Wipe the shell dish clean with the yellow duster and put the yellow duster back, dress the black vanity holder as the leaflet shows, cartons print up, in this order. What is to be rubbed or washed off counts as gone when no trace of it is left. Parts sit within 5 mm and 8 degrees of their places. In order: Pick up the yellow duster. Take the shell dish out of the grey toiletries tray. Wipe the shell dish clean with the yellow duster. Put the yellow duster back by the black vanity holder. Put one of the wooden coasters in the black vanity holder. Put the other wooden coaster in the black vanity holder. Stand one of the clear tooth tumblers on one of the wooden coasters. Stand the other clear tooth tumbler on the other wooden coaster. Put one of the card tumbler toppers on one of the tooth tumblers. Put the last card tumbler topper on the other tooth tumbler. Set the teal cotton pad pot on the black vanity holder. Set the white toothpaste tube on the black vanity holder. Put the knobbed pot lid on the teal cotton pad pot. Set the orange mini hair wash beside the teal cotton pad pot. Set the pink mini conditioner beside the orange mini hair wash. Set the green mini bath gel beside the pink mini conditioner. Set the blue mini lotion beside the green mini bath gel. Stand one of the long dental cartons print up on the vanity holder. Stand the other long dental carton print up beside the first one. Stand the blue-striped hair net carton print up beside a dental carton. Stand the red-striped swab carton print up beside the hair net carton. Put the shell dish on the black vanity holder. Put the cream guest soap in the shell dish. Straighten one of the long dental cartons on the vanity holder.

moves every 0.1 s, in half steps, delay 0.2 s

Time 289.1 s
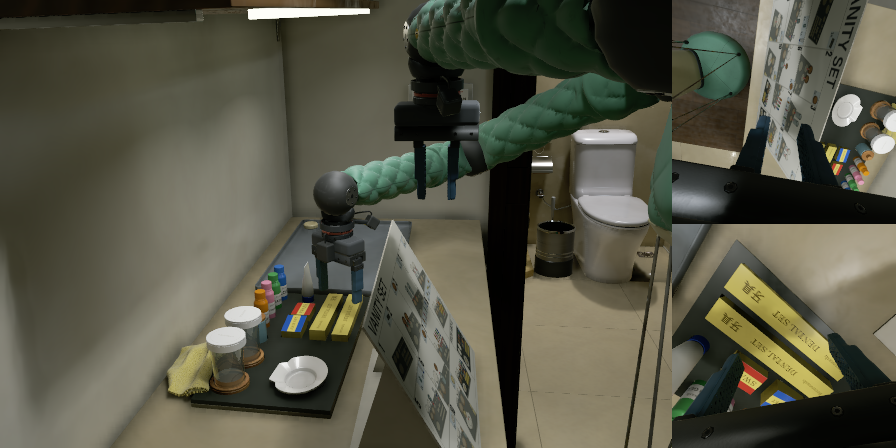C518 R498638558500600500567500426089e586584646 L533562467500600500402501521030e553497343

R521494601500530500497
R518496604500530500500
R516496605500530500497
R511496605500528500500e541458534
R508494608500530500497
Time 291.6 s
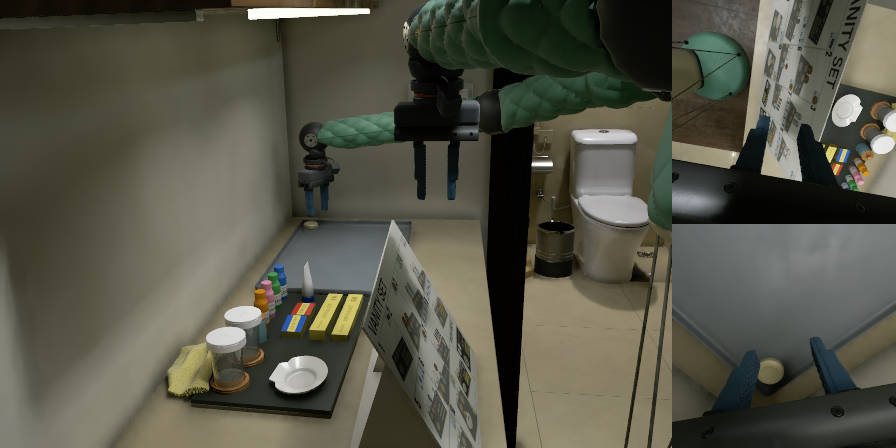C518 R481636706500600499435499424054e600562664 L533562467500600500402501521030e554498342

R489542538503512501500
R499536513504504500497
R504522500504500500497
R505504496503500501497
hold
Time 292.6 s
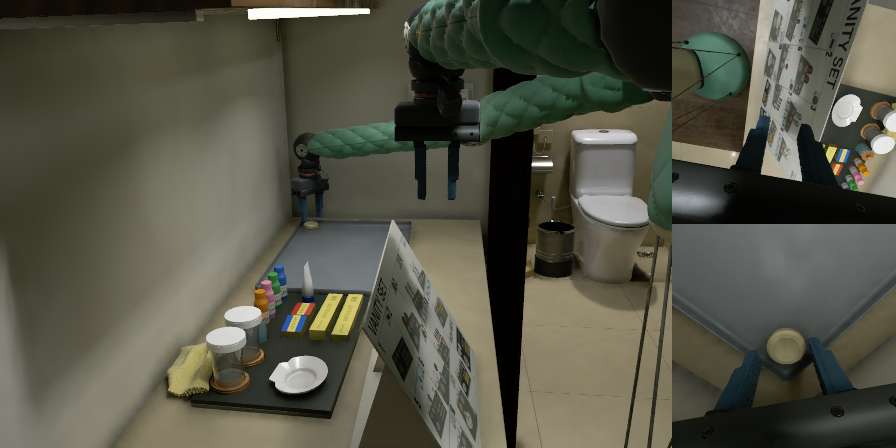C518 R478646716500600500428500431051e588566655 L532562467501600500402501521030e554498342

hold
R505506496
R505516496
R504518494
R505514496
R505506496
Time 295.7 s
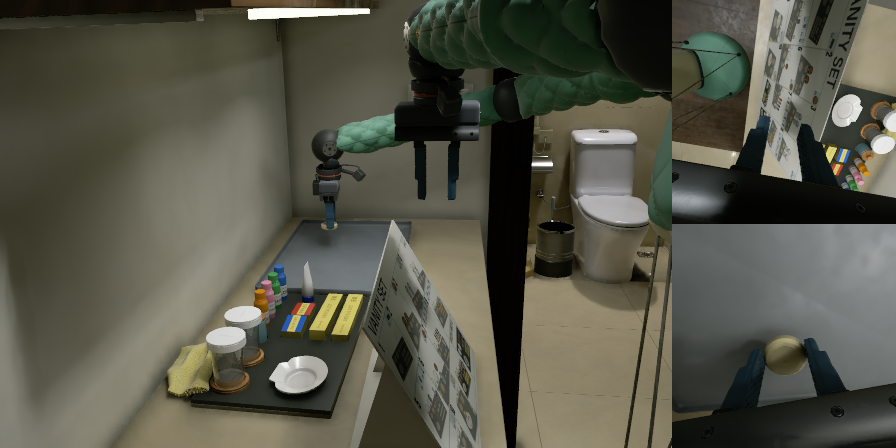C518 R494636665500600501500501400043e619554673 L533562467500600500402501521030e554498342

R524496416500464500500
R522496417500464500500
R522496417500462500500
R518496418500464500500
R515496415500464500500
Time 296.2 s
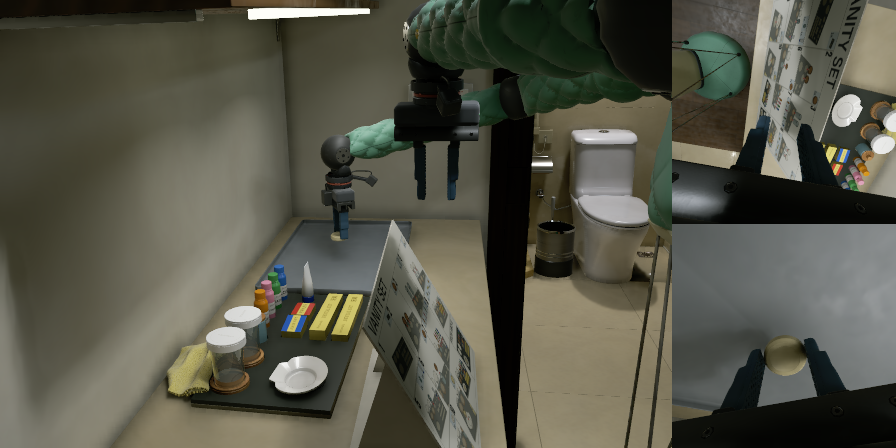C518 R500636644500600500531500405043e621554673 L533562467501600500402501521030e554498342

R513496416499462498500
R511496417497462499500
R509496415498464501500e468526484
R507496416500464500500
R505496417500464500500
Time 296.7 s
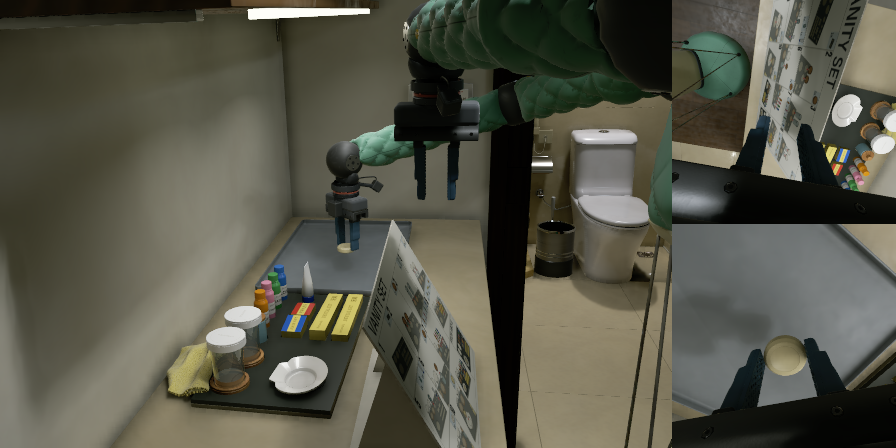C518 R503636622500600500562500422043e619557672 L532562467501600500402501521030e554498342

R504498415500464500500
R500496419500464500500
R499496417500462500500
R497496418500464500500
R494496417500464500500
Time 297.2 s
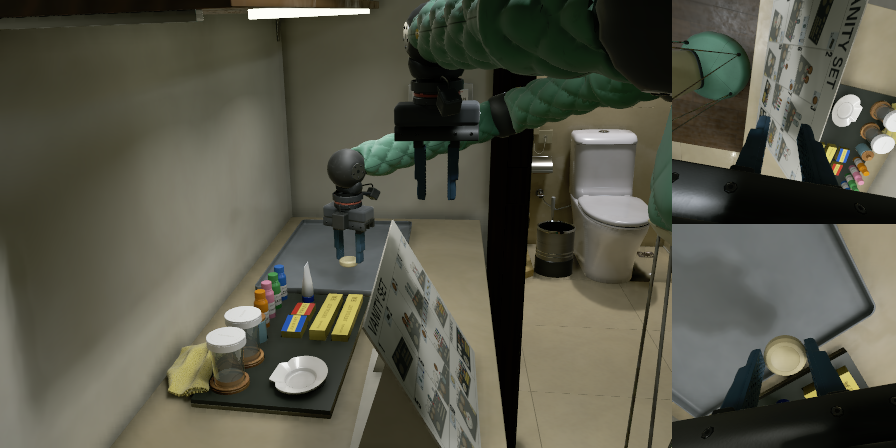C518 R504636599500600500585500448043e611564667 L533562467501600500402501521030e554498343

R492496417500464500500
R489496414500462500500
R488496417500464500500
R486498418500464500500
R484496416501464502500
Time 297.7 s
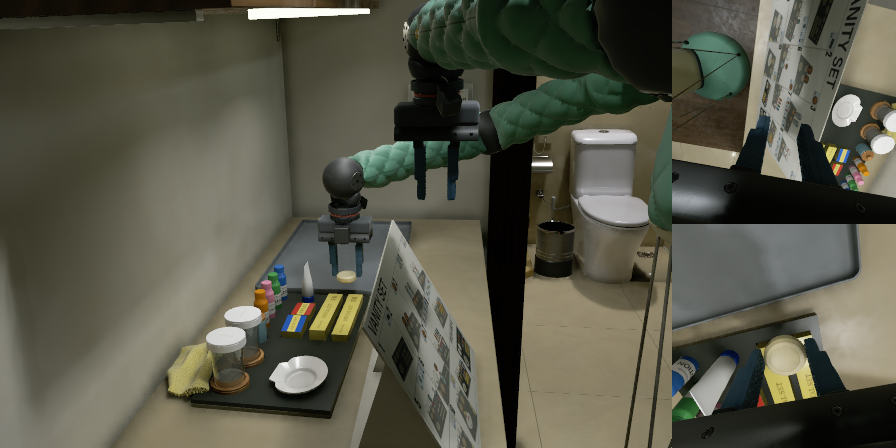C518 R501636577500600500598500481043e599573659 L532562467501600500402501521030e554498343

R481496415499464503500
R480496418500464500500
R479498420500464500500e436518443
R475496417500464500500
R477496417500464500500
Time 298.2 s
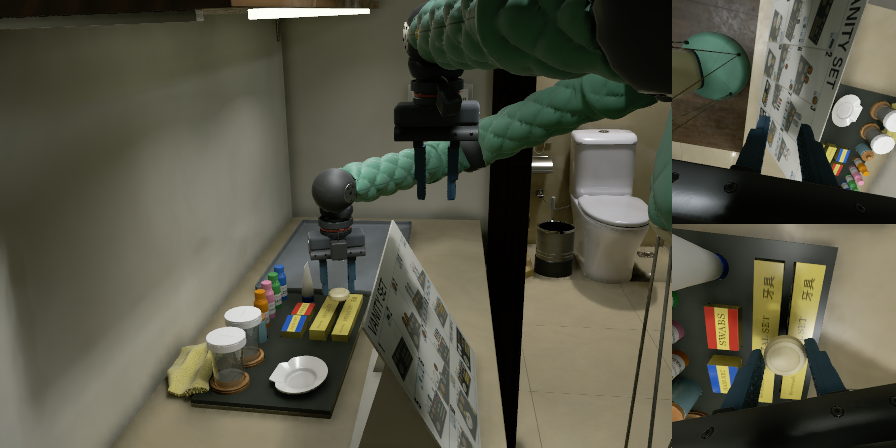C518 R496636554500600500599500516043e585581647 L532562467501600500402501521030e554498343

R477496415500462500500
R474496420499464503500
R475496417499464503500
R475496417500464500500
R477496417500464500500
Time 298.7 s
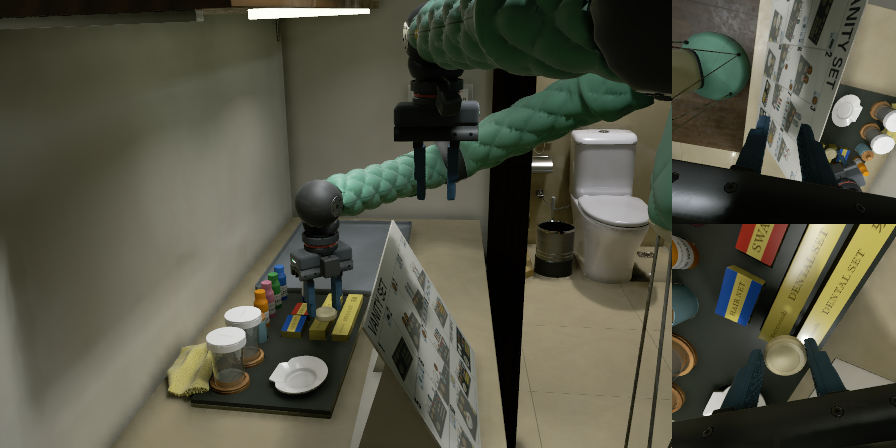C518 R488636532500600500587500549043e570584632 L532562467501600500402501521030e553497343

R475496417501464502500
R476496419501464502500
R475496417500464500500
R478502425500466500500
R481508432498468501500
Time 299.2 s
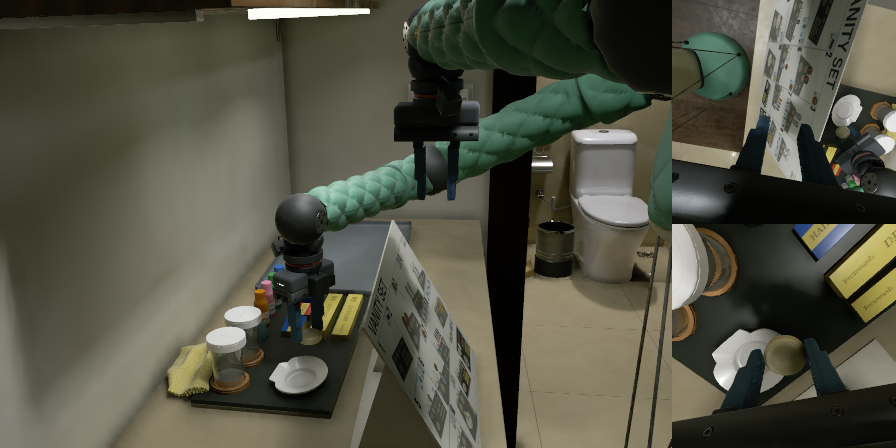C518 R481636509500600501565500576043e556586614 L532562466501600500402501521030e553497343

R489518459498482501500
R497522486500494500500
R502514499
hold
hold
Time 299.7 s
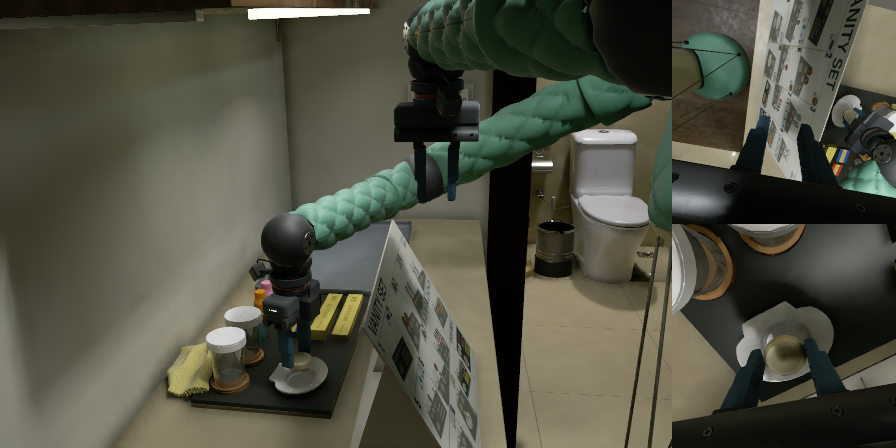C518 R477641497500600500550499587043e549586602 L532562466501600500402501521030e553497343

hold
hold
R503502501
R503506501
R503508501499500503500
R503508501
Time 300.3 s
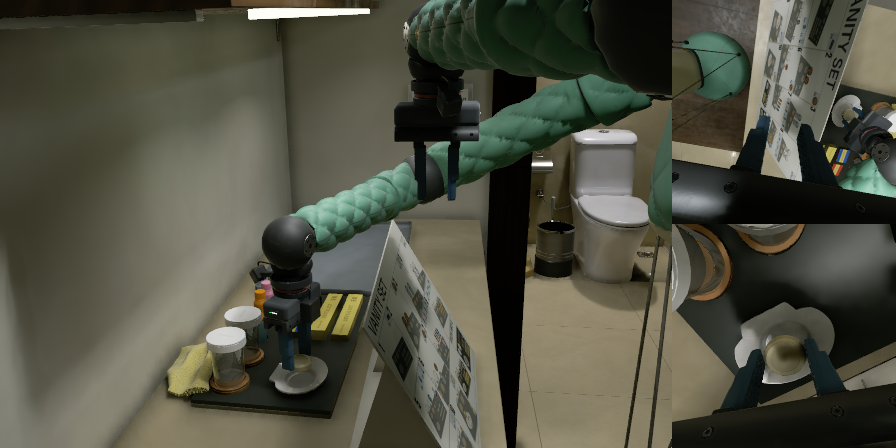C518 R477642497500600500550500587043e549587602 L532562466501600500402501521030e553497343

R501508502
R500508500
R502508499
R502506499
R503506501
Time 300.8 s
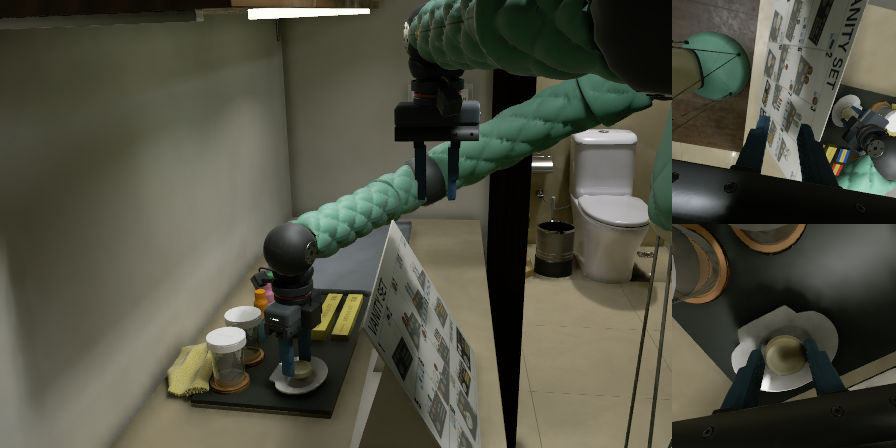C518 R477645497499600500550501587043e550588601 L533562466500600500402501521030e553497343

R503506501
R503504501
R503500501
R503500501
R503502501
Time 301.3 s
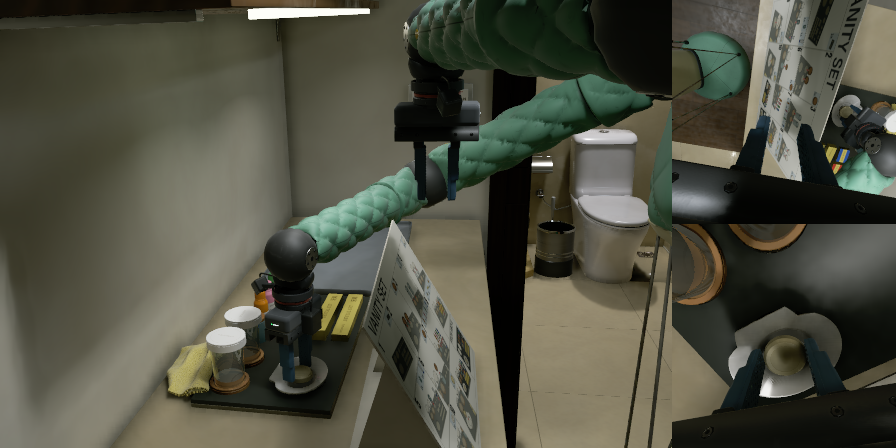C518 R477647497499600500550501587043e550589601 L533562466501600500402501521030e553497343

hold
R502500499
hold
hold
hold
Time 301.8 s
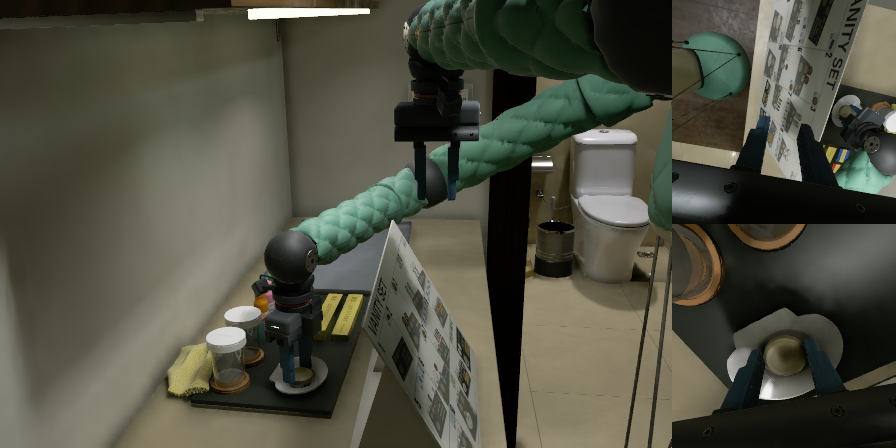C518 R477648497499600500550501587043e551589601 L533562466500600500402501521030e553497343

R501496502500500500510
R501496502500500500506
hold
hold
R503490501
R503478501
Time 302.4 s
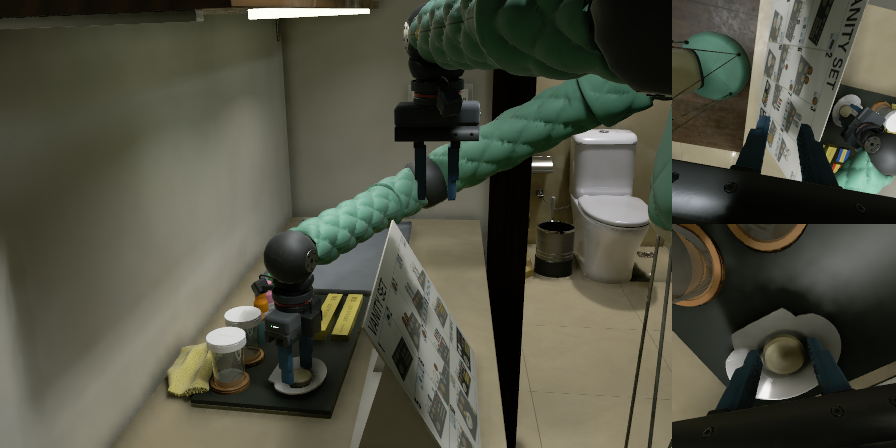C518 R477648497499600500550500587049e550589601 L533562466500600500402501521030e553497343

R505468509500498500496
R510466526500492500500
R512472544500486500496
R515488558500482500500
R517498568500480500496
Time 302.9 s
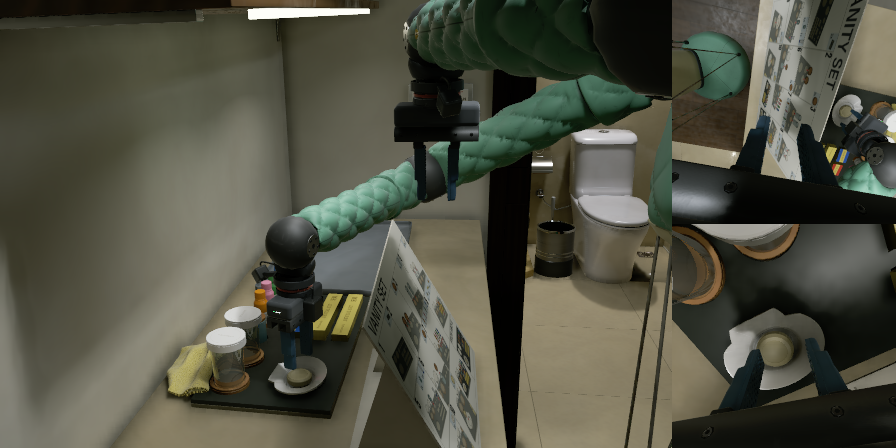C518 R478642501499600500546500589041e551587604 L532562466501600500402501521030e553497343

R517500568500480500500
R517500568500480500496
R517500568501480497500
R517506556501482497496
R510518539500488500500
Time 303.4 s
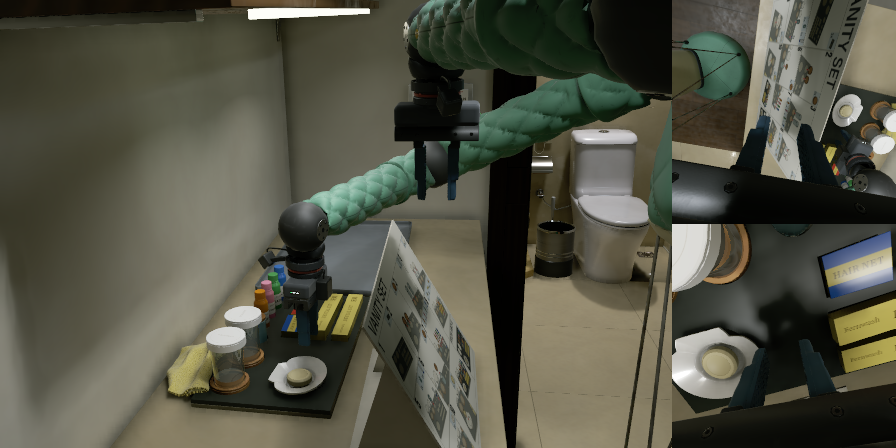C518 R482642519499600500529500596033e558583619 L533562466500600500402501521030e553497343

R507524523500494500496
R505524509
R503526503500498500496
hold
R503526501500500500496
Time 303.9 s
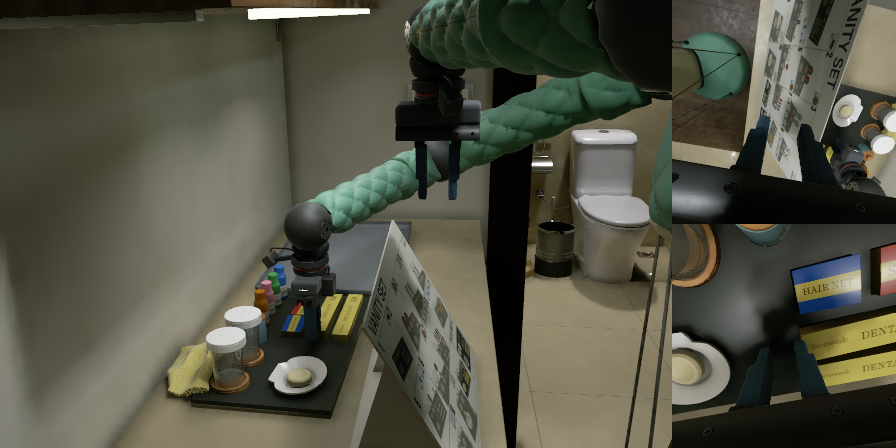C518 R484645527500600500521500598020e562581626 L533561466500600500402500521030e553497343

hold
R504526500497500499496
hold
R504526499496500501497
hold
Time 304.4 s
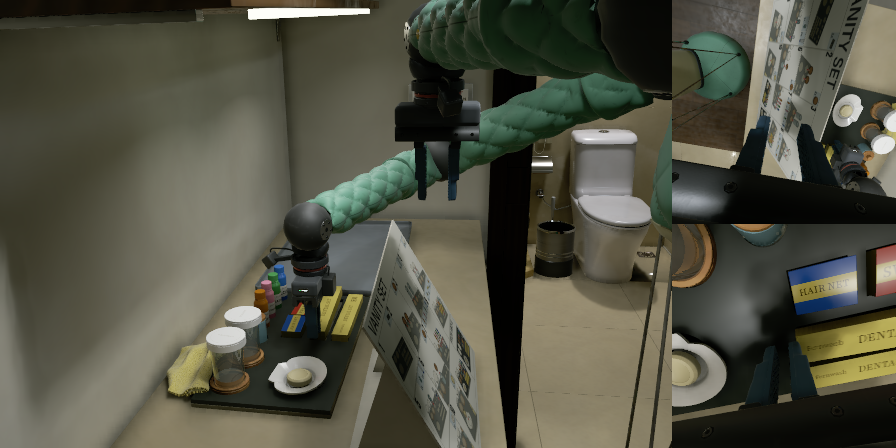C518 R484645527500600501520499598012e562581626 L533562466500600500402501521030e553498343

R503524501498500501497
R504524505
hold
hold
hold
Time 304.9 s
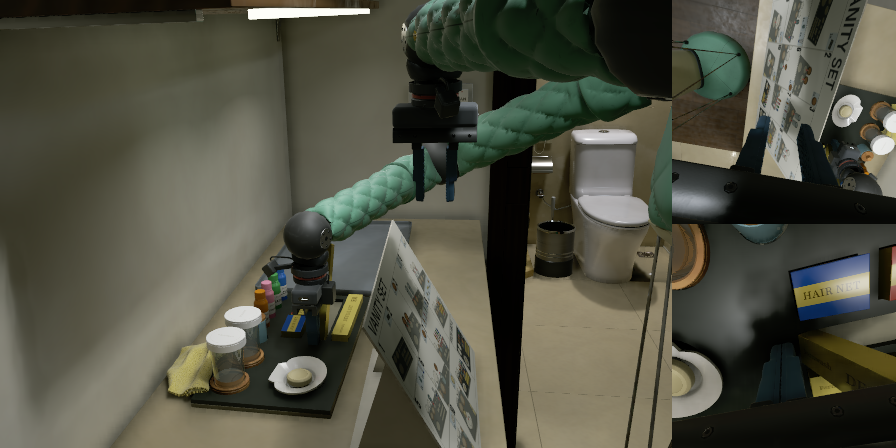C518 R484649527500600501520499598000e563583626 L532562466501600500402501521030e553498343

hold
hold
hold
hold
hold
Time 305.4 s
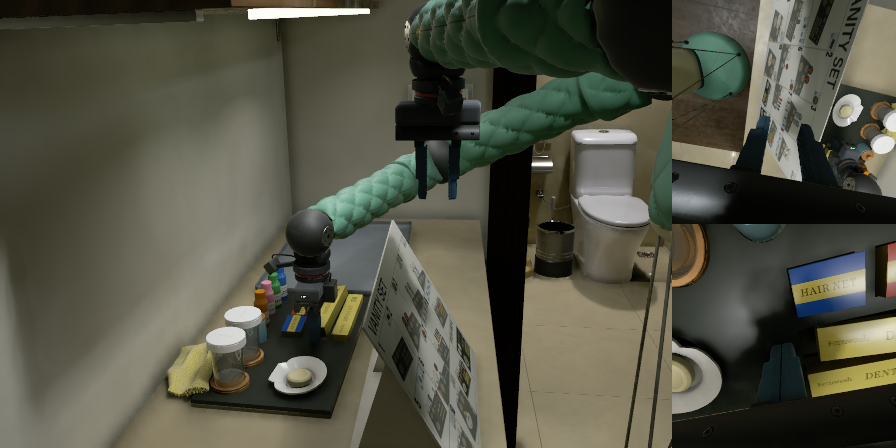C518 R484648527500600500520500598000e563582626 L533561466500600500402500521030e553497343

hold
hold
R504494499
R502486499
R500474500
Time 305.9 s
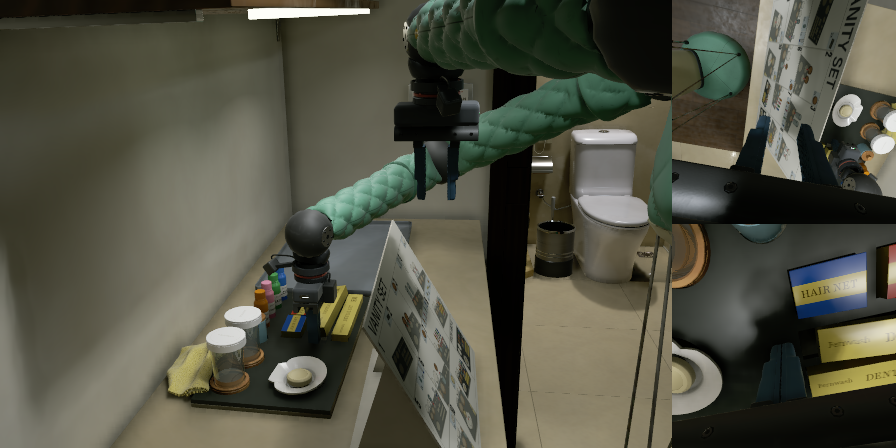C518 R484648527500600500520500598000e563582626 L533562467501600500402501521030e553497343

R499464509
R495462521
R489474540
R486490552
R484496559e506486517
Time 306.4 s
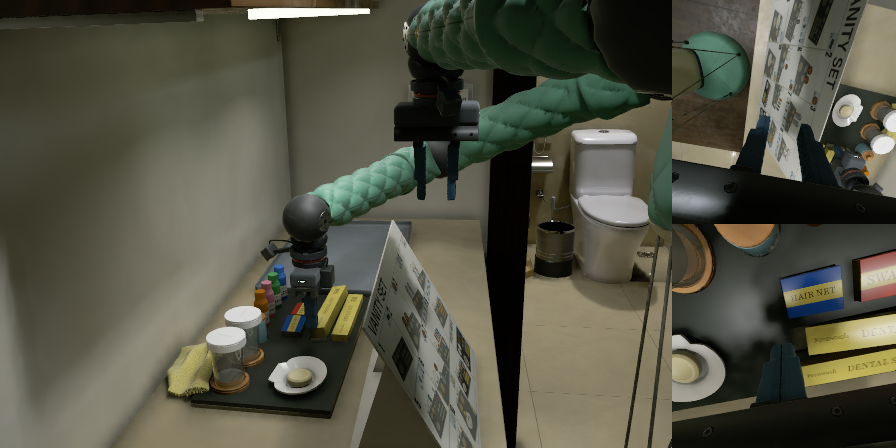C518 R483641531500600500520500598000e563579628 L532562466501600500402501521030e553497343

R483496562e506484517
R484496559
R485500557
R489508540
R494516524
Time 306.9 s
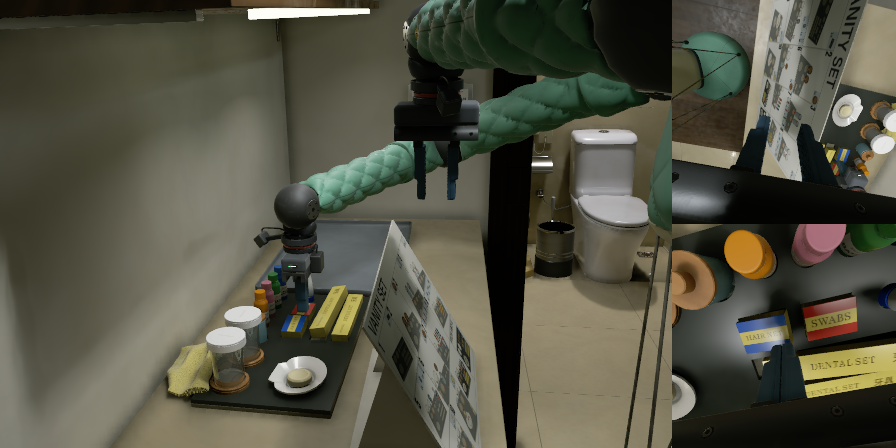C518 R478641548500600500520500598000e567575636 L532562467501600500402501521030e553497343

R499518509500500500500
R501514502
R500508496
R501500491
R501496491
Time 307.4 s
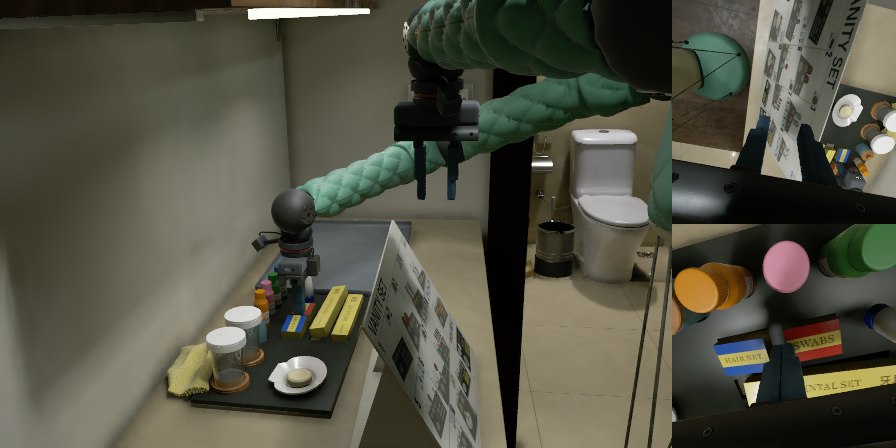C518 R476645553500600500520500598000e570575638 L532562467501600500402501521030e553497343

R501496491
R502498493
R502496495
R501496497
R502492499
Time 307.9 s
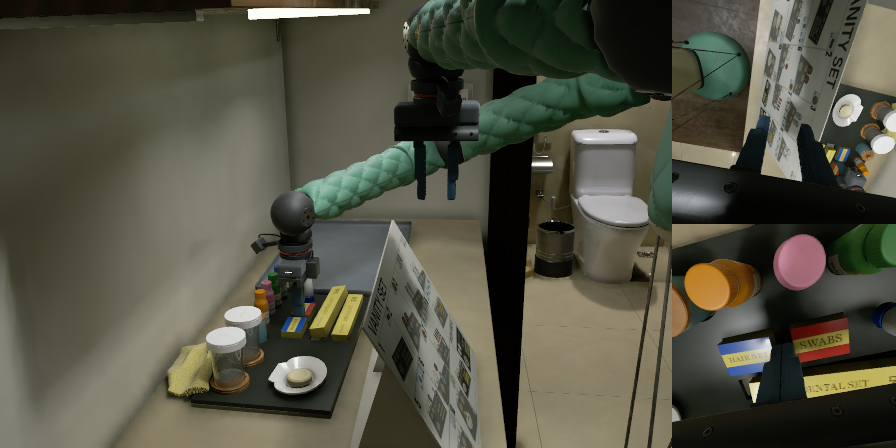C518 R476646551500600500520500598000e569576636 L533562467501600500402501521030e553497343

R503480501
R506468504
R520468518
R536476533
R550486543
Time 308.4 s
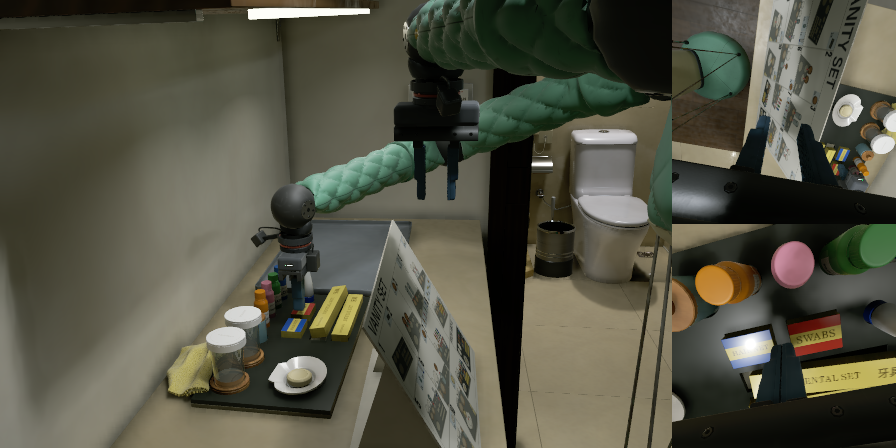C518 R476641552500600500520500598000e569574637 L532562467501600500402501521030e553497343

R556494545
R557496549
R555498550
R552498549
R554498548
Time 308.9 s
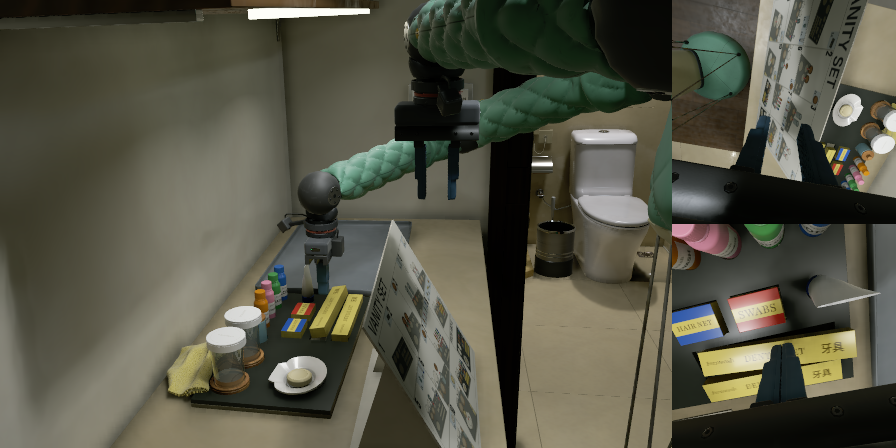C518 R490639565500600500520500598000e581569650 L533562467500600500402501521030e553497343

R554496546
R553496544
R540496534
R527496522
R514498510
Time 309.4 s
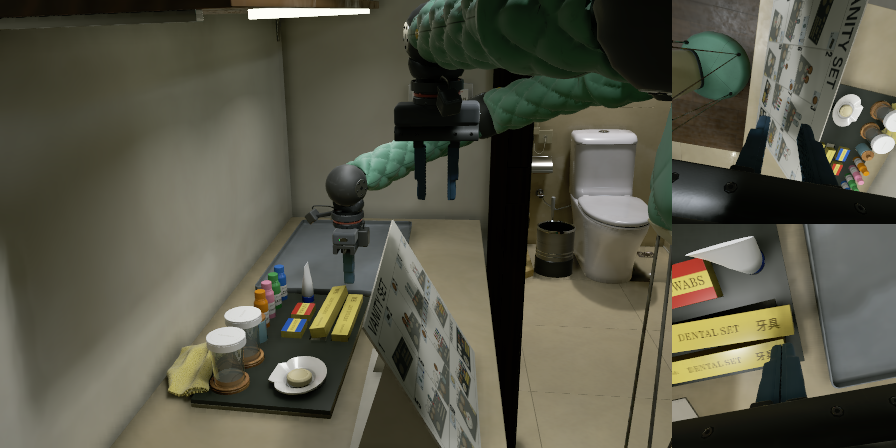C518 R504639578500600500520500598000e596563661 L533562467500600500402501521030e554497343

hold
hold
hold
hold
hold
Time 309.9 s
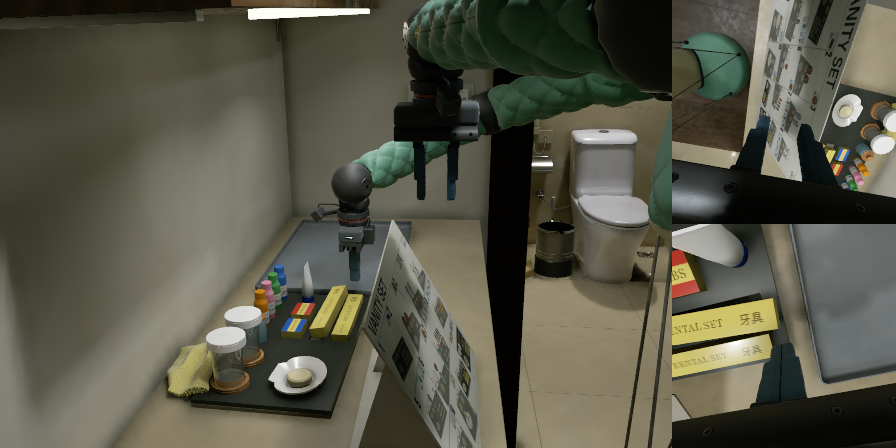C518 R506639580500600500520500598000e599561663 L532562467501600500402501521030e554498343

hold
R503496497
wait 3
R502498499
R502502499
R501506497
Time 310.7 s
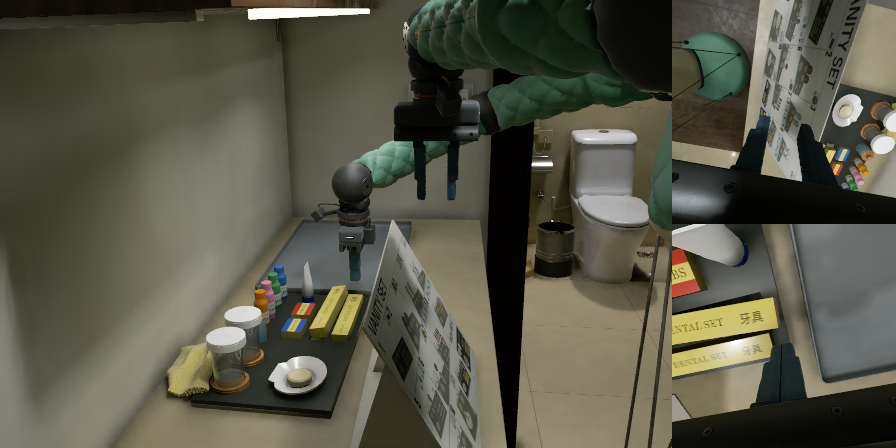C518 R506639580500600500520500598000e599561663 L532562467501600500402501521030e554498343

R501508497
R502508499
R502506499
R501506497
R501508497
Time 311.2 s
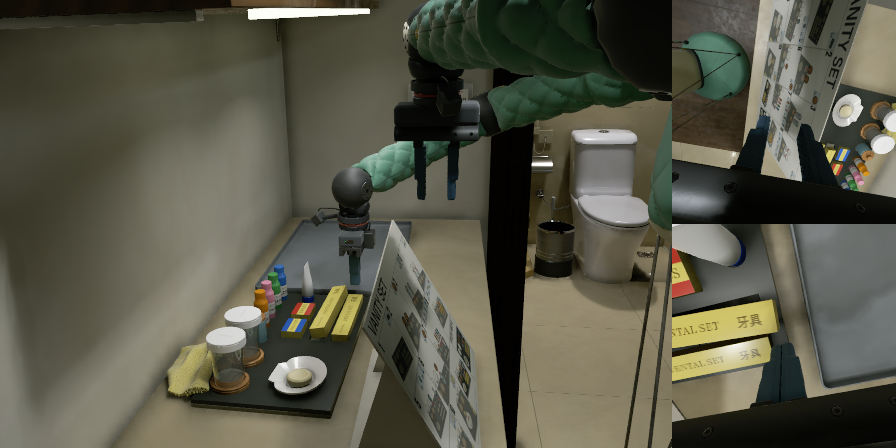C518 R506642580500600500520500598000e599562663 L532562467501600500402501521030e554497343

R501508497
R502506499
R502506499
R501508497
R501508497
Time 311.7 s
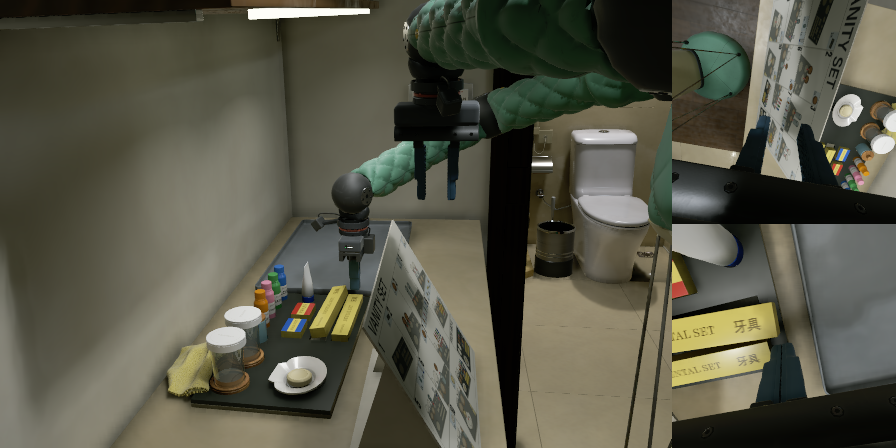C518 R506645580500600500520500598000e599563662 L532562467501600500402501521030e554497343

R501508497
R502506499
R502506499
R499504498
R496502500e484504491
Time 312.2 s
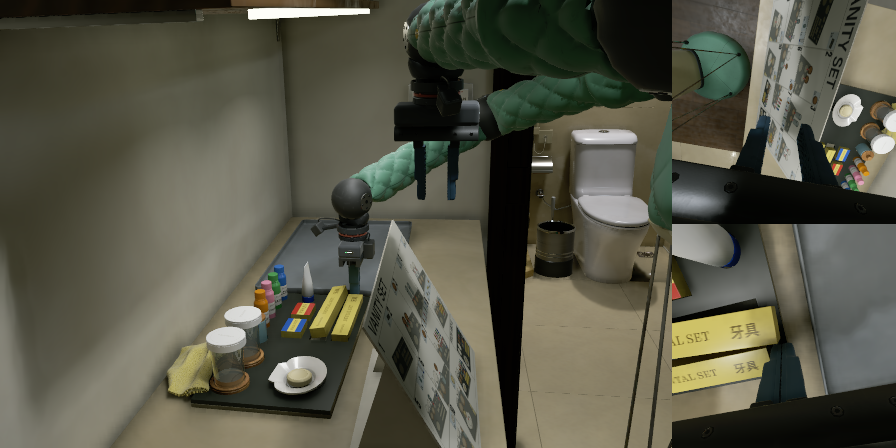C518 R505648580500600500520500598000e599565662 L532562467501600500402501521030e554497343

R492498501
R492496501
R492496501
R492496501
R494494502
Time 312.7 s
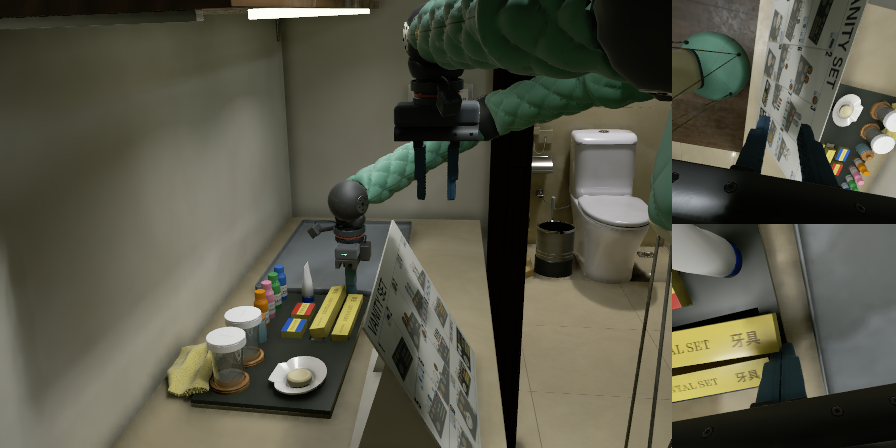C518 R503649581500600500520500598000e597565661 L532562467501600500402501521030e554498343

R500494504
R505496507
R505496507
R505496507
R505496507
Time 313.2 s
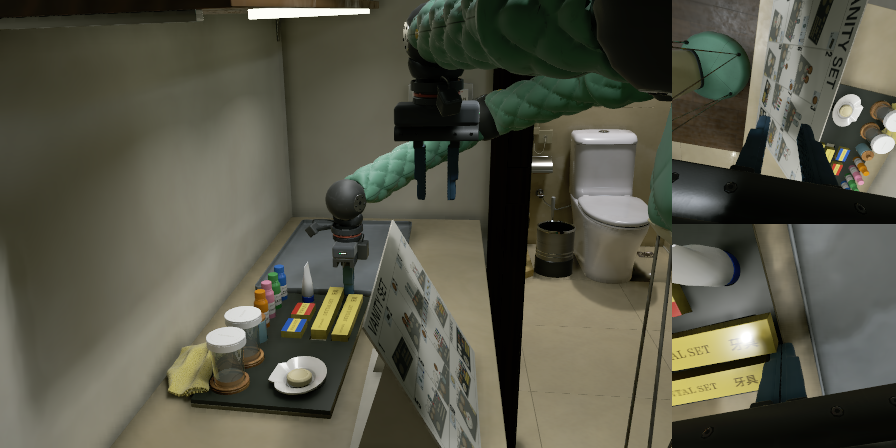C518 R502649582500600500520500598000e597564662 L533562467500600500402501521030e554498343

R505496507
R505496507
R502496506
R496496501
R492496501
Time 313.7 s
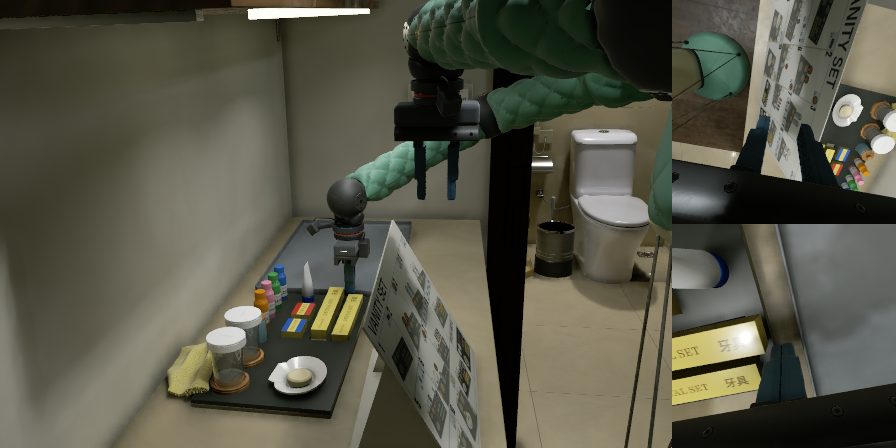C518 R503649585500600500520500598000e599563662 L533562467501600500402501521030e554498343

R492496501
R491496499
R491496499
R492496501
R492496501
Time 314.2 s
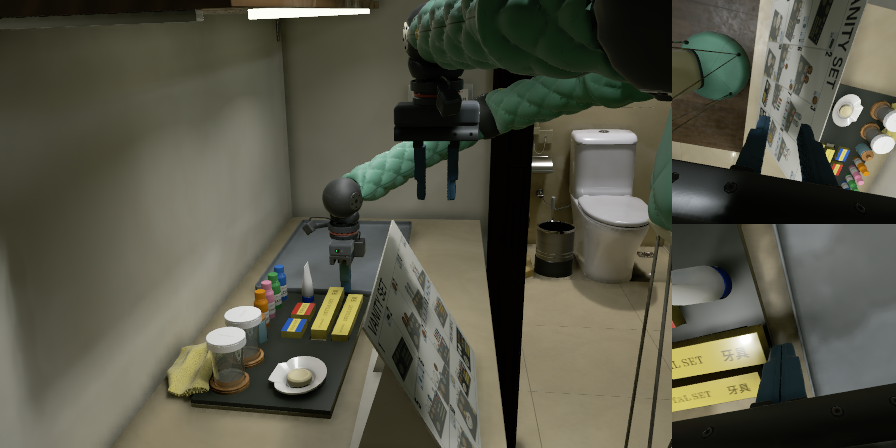C518 R500648585500600500520500598000e598564662 L532562467501600500402501521030e554498343

R492496501
R494498500
R494498500
R497496497
R498496494
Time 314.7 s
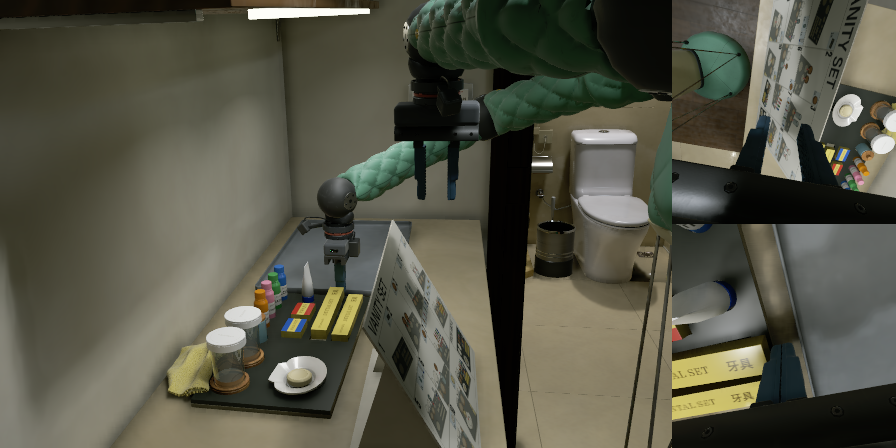C518 R497649586500600500520500598000e596564661 L533562467500600500402501521030e554498343

R498496494
R499496492
R498496490
R500496489
R500496489
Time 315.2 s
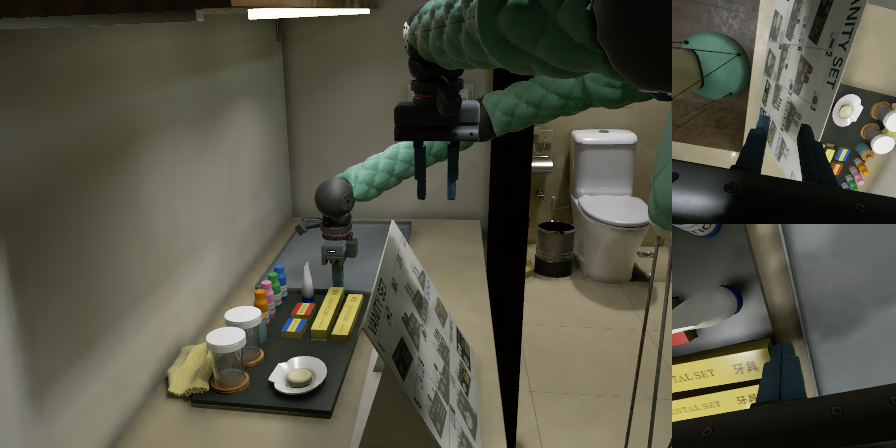C518 R496648585500600500520500598000e595565660 L533562467501600500402501521030e554498343

R500496489
R500496489
R500498487
R500498487
R501496491
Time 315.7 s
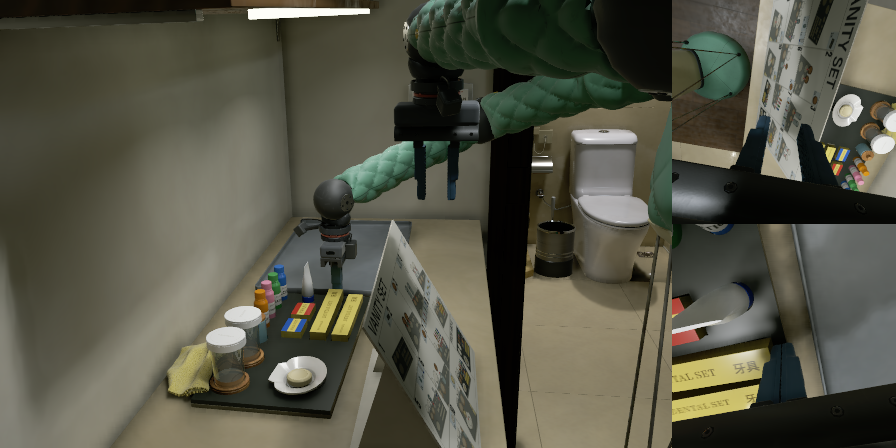C518 R496648582500600500520500598000e594566659 L533562467501600500402501521030e554498343

hold
hold
R503494503
R504492509
R505482507
R503470501
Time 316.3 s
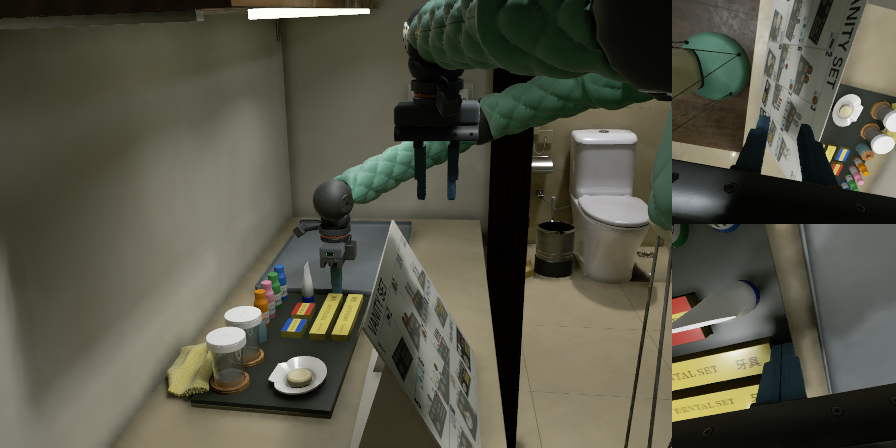C518 R496648581500600500520500598000e593566658 L533562467501600500402501521030e554497343

R503448497
R505430496500502500509
R511418494
R520416490500500500524
R532418488
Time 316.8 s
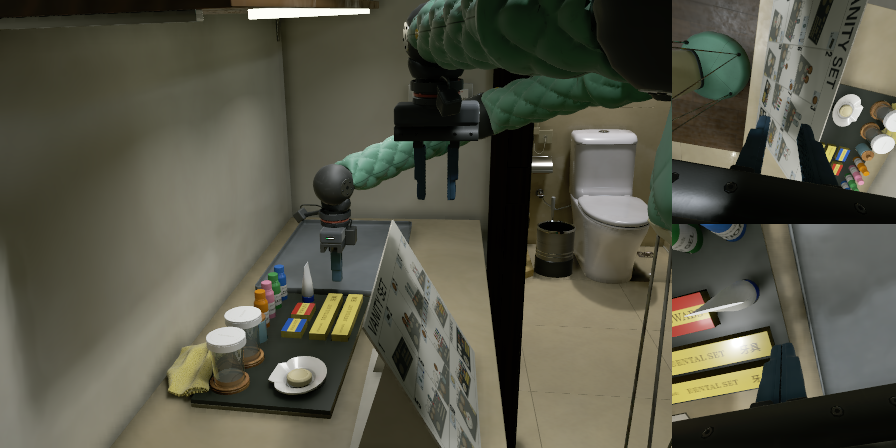C518 R496638582500600500521500598000e594562661 L532562467501600500402501521030e554498343

R540418483500500500525
R551428477e504474509
R560432473499500498527
R564442472
R561454475500500500510
